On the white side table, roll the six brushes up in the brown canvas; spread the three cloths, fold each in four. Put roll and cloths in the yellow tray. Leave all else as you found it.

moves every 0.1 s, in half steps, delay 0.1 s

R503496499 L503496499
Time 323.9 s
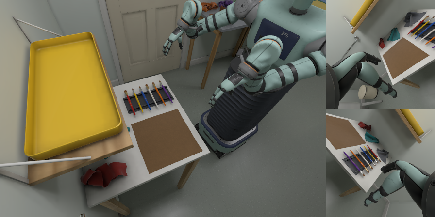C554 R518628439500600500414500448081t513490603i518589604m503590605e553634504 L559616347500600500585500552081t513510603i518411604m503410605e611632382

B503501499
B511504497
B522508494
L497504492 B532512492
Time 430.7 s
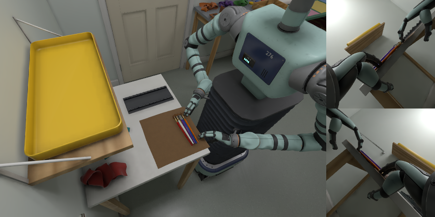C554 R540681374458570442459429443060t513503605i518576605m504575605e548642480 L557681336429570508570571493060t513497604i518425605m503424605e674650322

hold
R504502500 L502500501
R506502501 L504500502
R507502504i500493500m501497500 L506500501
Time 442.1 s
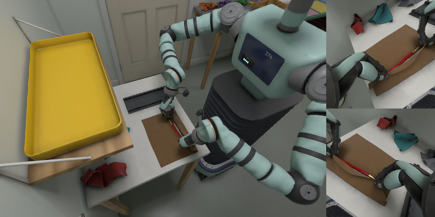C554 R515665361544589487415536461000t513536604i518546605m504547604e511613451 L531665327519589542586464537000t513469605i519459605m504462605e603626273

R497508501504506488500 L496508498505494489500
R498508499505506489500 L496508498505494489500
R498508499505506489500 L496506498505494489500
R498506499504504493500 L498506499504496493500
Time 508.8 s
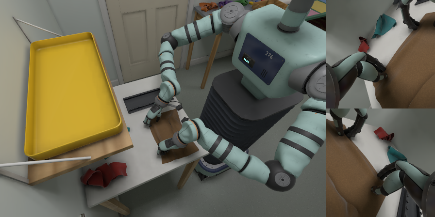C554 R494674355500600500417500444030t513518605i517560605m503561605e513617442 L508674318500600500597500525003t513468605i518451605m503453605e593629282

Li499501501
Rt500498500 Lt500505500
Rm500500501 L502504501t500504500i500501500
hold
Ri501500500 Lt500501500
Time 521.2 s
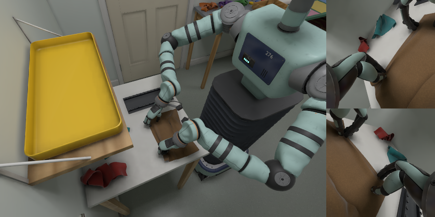C554 R494674355500600499417499444030t513518605i518561606m504561605e513617442 L508674318499600500597501525000t511467604i515457605m503459603e593629282

hold
hold
Rm499500501
hold
Ri500501499
R501508503
Ri500500499
Ri500499500
R501506503i500499501
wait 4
Rm501500500
hold
hold
R499508502m500501500
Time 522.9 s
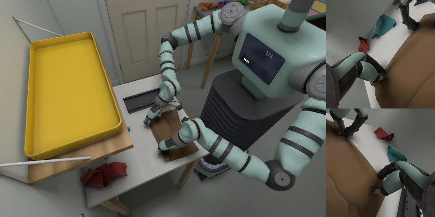C554 R494674355500600499417499444030t513518605i518561606m504560605e513617442 L508674318499600500597501525000t511467604i515457605m503459603e593629282

hold
R501506503t499500499m499501500
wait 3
R501508503t500500501
hold
Rt501500501
hold
hold
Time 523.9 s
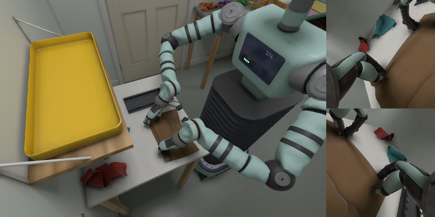C554 R494674355500600499417499444030t512518604i518561605m503561605e513617442 L508674318499600500597501525000t511467604i515457605m503459603e593629282

R501506503
Ri500500499
R501508503
hold
Rt501499500
R499506502i500500501
Rm501500501
R501506503
hold
R501508503t501499500
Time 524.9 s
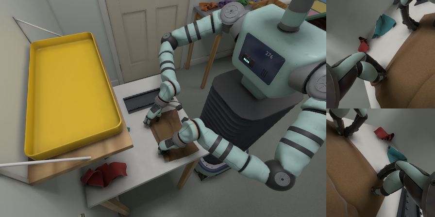C554 R494674355500600499417499444030t513518604i518560605m504560605e513617442 L508674318499600500597501525000t511467604i515457605m503459603e593629282

Rm500501501
hold
hold
Ri499501500m499501501
hold
hold
R501506503i500501500
Rt501500501
R501508503m500502501
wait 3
R499506502
hold
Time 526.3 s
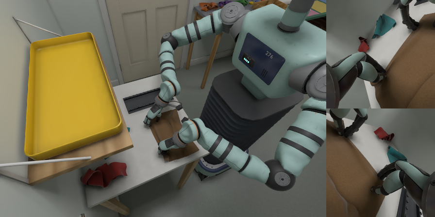C554 R494674355500600500417500444030t513518605i517561605m503561605e513617442 L508674318499600500597501525000t511467604i515457605m503459603e593629282

hold
R501506503
Rt500499500
hold
R501508503
Rm500502500
hold
Rt500499499
R499506502i500499500
hold
R501506503t500499500m500501501
hold
R501508503
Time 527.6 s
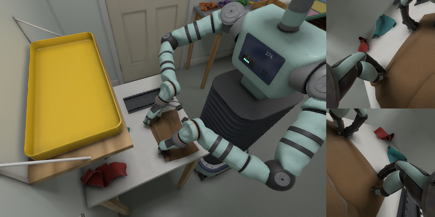C554 R494674355499600499417499444031t513517604i518561605m503561605e513618442 L508674318499600500597501525000t511467604i515457605m503459603e593629282

Rt500500501
R501506503m500501501
hold
hold
hold
hold
R501506503i501500500
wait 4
Ri499500500
Rt499499500m500500501
hold
hold
hold
Rt499500500
hold
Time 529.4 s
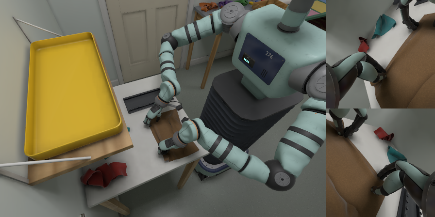C554 R494674355500600499417499444030t513518605i518560605m503561605e513617442 L508674318499600500597501525000t511467604i515457605m503459603e593629282

hold
Rm500500499
hold
hold
hold
Rm500500501
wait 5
Ri501500500
R501504503
hold
hold
R501506503
hold
Rt500499500i499501500
hold
hold
R501504503
hold
hold
R499506502
hold
hold
R501504503i500500501
R501506503m500501500
hold
hold
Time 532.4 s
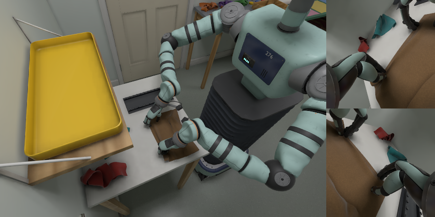C554 R494674355499600499417499444030t513518604i517561606m504560605e513618442 L508674318499600500597501525000t511467604i515457605m503459603e593629282

hold
hold
hold
hold
hold
Ri501500499
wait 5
Rt500500501m500499501
Ri499500501
hold
R501508503
hold
R501506503
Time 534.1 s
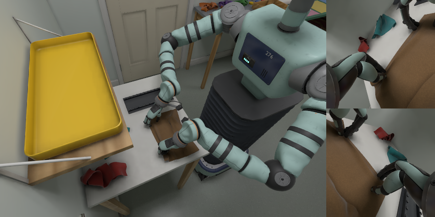C554 R494674355500600499417500444029t513518605i518560606m504560606e513617442 L508674318499600500597501525000t511467604i515457605m503459603e593629282

hold
Rt500499499i500500499m499501500
hold
hold
Rm500501500
R501506503
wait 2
R499506502m500501501
Ri500500501
Rt500500501m500502501
hold
R501508503
Ri500501500
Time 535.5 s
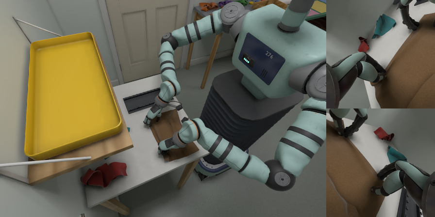C554 R494674355500600499417499444030t513518605i518560606m503561605e513618442 L508674318499600500597501525000t511467604i515457605m503459603e593629282

hold
hold
R501506503i500501500
Rm501501501
R499506502
hold
Rt500499500
hold
hold
hold
Rm499501500
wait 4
Rm500501501
hold
Ri500499500
hold
hold
hold
R501508503
R501506503
hold
hold
hold
Ri501500500
R501508503
hold
R501506503
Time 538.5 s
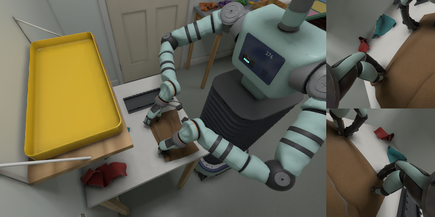C554 R494674355500600499417499444030t513518605i518561605m503561605e513618442 L508674318499600500597501525000t511467604i515457605m503459603e593629282

Ri500501500
hold
Ri499501500
hold
R501508503
hold
hold
R501506503
hold
hold
Rm500500501
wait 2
R501508503
Rm499500500
hold
R501506503
hold
Ri500499500m501500500
hold
Ri501499500
hold
R499508502
hold
R501506503
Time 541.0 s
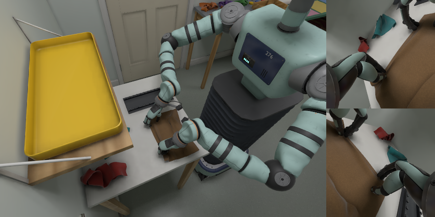C554 R494674355500600500417500444030t513518604i518560605m504560605e513618442 L508674318499600500597501525000t511467604i515457605m503459603e593629282

hold
Rt499499500
Rm499501501
Ri499501501
hold
hold
Ri500501500
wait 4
Ri500502500
hold
hold
R499508502
hold
R501506503i501501500
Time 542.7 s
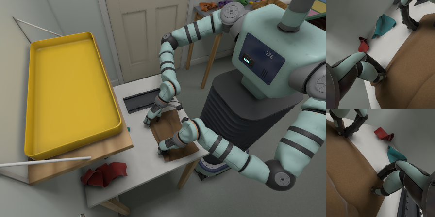C554 R494674355500600499417499444030t512518604i518561605m503560605e513618442 L508674318499600500597501525000t511467604i515457605m503459603e593629282

hold
hold
Rt500499500m500502500
hold
hold
hold
hold
hold
hold
Ri500499500m500500501
hold
R501508503i499499500
R501506503
Rt501500501
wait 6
Rt500499500
R499506502
hold
R501504503
hold
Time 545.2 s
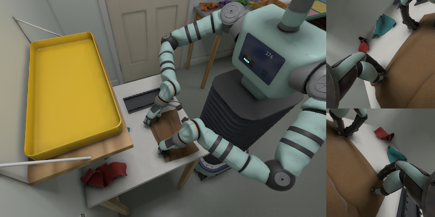C554 R494674355500600500417500444030t513518605i517560605m503561605e513618442 L508674318499600500597501525000t511467604i515457605m503459603e593629282

R501506503
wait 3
Rt500499499
hold
Rm500499500
Rt500499500i501500500
hold
Rt500500501
Rm500500501
hold
Ri500501501
Ri500501500
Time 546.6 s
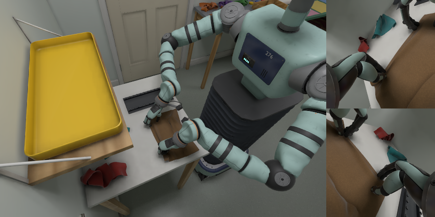C554 R494674355499600499417499444030t513518605i518561605m504560605e513618442 L508674318499600500597501525000t511467604i515457605m503459603e593629282

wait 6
Rt499500500
Rm500501500
hold
hold
hold
R499506502
Rt499499500i499499500
hold
hold
R501508503
Rm499500501
hold
Ri500500501
hold
Rm500501501
R500500500i501500500
R499504502
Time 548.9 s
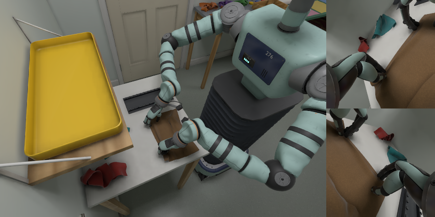C554 R494674355499600499417499444030t512518604i517560606m503560605e513618442 L508674318499600500597501525000t511467604i515457605m503459603e593629282

R499506502504500497500
R501506503t501500500
Ri500501500
R501506503501502498500m500502500
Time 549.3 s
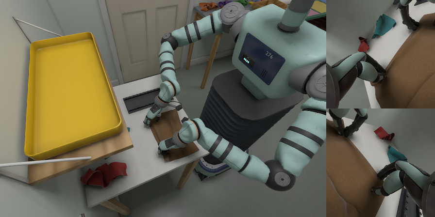C554 R494674355500600500417500444030t512518604i518560605m503560605e513618442 L508674318499600500597501525000t511467604i515457605m503459603e593629282

hold
hold
R501506503i500502500
hold
hold
hold
Rm500501501
hold
hold
hold
Rt500501500
hold
Ri500501501
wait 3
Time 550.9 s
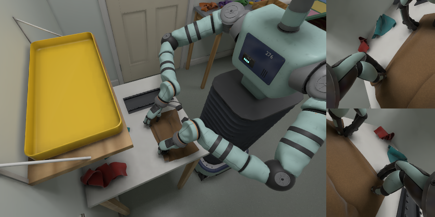C554 R494674355500600500417500444030t513518604i518560605m503561605e513618442 L508674318499600500597501525000t511467604i515457605m503459603e593629282

Rt500499500
hold
Ri499502500
Rm499501501
hold
hold
hold
hold
Rm500501501
hold
Ri501502500
hold
Rm501502501
Ri500501501
hold
hold
hold
hold
Rm499501501
Ri500501500
hold
hold
hold
Rm500502501
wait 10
Ri500500499m499502500
hold
hold
hold
hold
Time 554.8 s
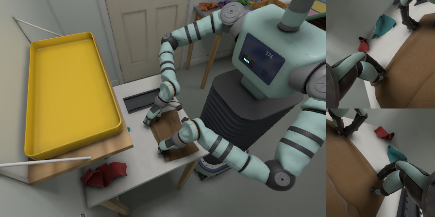C554 R494674355500600501417501444030t513518604i518561604m503561605e513618442 L508674318499600500597501525000t511467604i515457605m503459603e593629282

Ri500500501
hold
Rm500502501
Rm500501502
hold
hold
hold
Rm500501501
hold
hold
hold
hold
hold
hold
Ri500501500
hold
Rm501501500
hold
hold
hold
Rm500501501
hold
hold
hold
Rm499501501
Ri499501501
hold
hold
hold
Ri500501500
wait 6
Ri501501500
hold
Rm501501501
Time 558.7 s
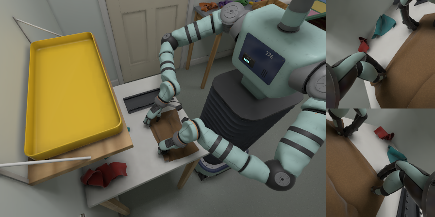C554 R494674355500600500417500444030t513518604i518561605m504561605e513618442 L508674318499600500597501525000t511467604i515457605m503459603e593629282

hold
hold
hold
hold
Ri499501500m499502501
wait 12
Ri500501501
hold
hold
Rm500501501
hold
hold
hold
Ri500501500
hold
hold
Rm501502500
hold
hold
hold
Ri500501499
hold
Rm499500501
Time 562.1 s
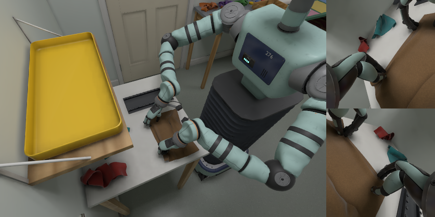C554 R494674355500600500417500444031t513518604i518561605m504561605e513618442 L508674318499600500597501525000t511467604i515457605m503459603e593629282

hold
Ri500501501
Ri500500501
hold
hold
hold
hold
hold
hold
Ri500499500
Rm499501501
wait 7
Rm500501501
hold
hold
hold
hold
Ri501500501
hold
hold
hold
Ri500501500
hold
Rm500502500
hold
Ri500501499
hold
hold
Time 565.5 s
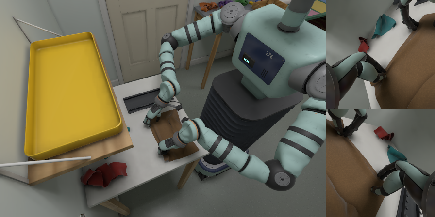C554 R494674355500600500417500444031t513518604i518561605m504561605e513618442 L508674318499600500597501525000t511467604i515457605m503459603e593629282

hold
Rm500501501
Ri500500501
hold
hold
Rm499500501
hold
hold
hold
hold
hold
Rm500501501
hold
hold
hold
hold
hold
Rm500500501
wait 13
Rm500501500
hold
hold
hold
hold
hold
hold
R501502503i499501500 L501504498
R501498503 L501502498
R502494501 L503500499
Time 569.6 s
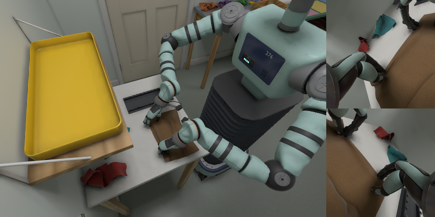C554 R494674355500600500417500444031t513518604i518561605m503561605e513618442 L508674318499600500597501525000t511467604i515457605m503459603e593629282

R502492501500500500500t500497500i500503500m500503501 L503496499
R502492501t500492500i501507500m500508500 L503494499
R504492502m500507500 L502490501
R507494504 L502488501
